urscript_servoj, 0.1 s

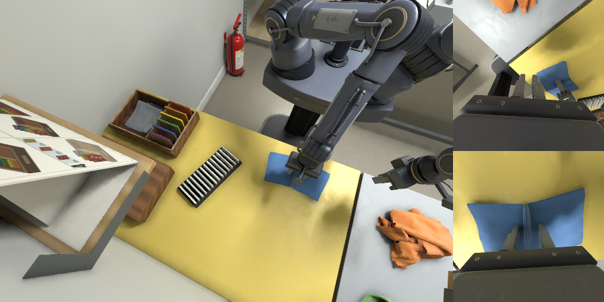R joints -61 83 -43 98 58 35 -9, 404 31 16, 1 0 -100, -1 -100 0, 40. L joints -16 33 -37 117 15 39 20, 370 250 152, -9 -20 -98, 75 -66 7, 14. Torso joints 584. Base. Camera 740 -70 801, -36 -21 -91, -43 90 -4
servoj([-1.0634, 1.4484, -0.7531, 1.7042, 1.0139, 0.6099, -0.1493]) # right
rq_move(162) # right
servoj([-0.2847, 0.5693, -0.6535, 2.0444, 0.2604, 0.6810, 0.3551]) # left
rq_move(223) # left
set_torso([0.584])
set_base([0.000, 0.000, 0.0000])

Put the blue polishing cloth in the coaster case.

servoj([-1.0638, 1.4512, -0.7527, 1.7021, 1.0131, 0.6108, -0.1470]) # right
rq_move(185) # right
set_base([0.000, 0.000, -0.0001])
